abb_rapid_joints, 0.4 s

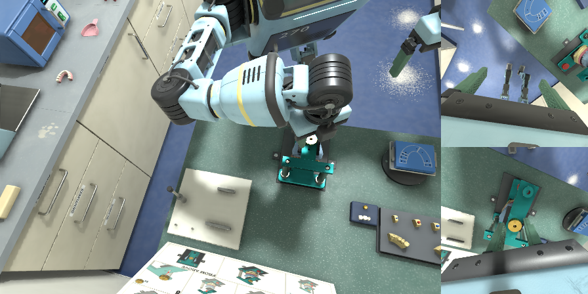R joints 128 35 -76 101 100 -106 -117, 490 -154 143, 1 1 -100, -9 100 1, 37. L joints 146 31 -84 106 -62 102 -101, 420 112 214, 0 0 -100, 0 -100 0, 110. Torso joints 378. Base. Camera 725 -340 733, -43 -4 -90, 24 96 -15
T_ROB_R: MoveAbsJ [127.6,34.9,-76.3,101.4,100.3,-106.0,-116.6], vmax, fine, tool0;
T_ROB_R: g_MoveTo 37.4;
T_ROB_L: MoveAbsJ [145.9,31.2,-84.1,106.0,-62.2,101.8,-101.0], vmax, fine, tool0;
T_ROB_L: g_MoveTo 110.0;
Set_torso [377.5];
Set_base [0.0,0.0,0.0];

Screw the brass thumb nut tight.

T_ROB_R: MoveAbsJ [125.9,34.5,-73.9,101.0,99.7,-107.8,-154.2], vmax, fine, tool0;
T_ROB_R: g_MoveTo 17.4;
T_ROB_L: MoveAbsJ [146.0,31.2,-84.1,105.9,-62.1,101.9,-101.0], vmax, fine, tool0;
Set_torso [376.2];
Set_base [-0.1,0.0,0.0];
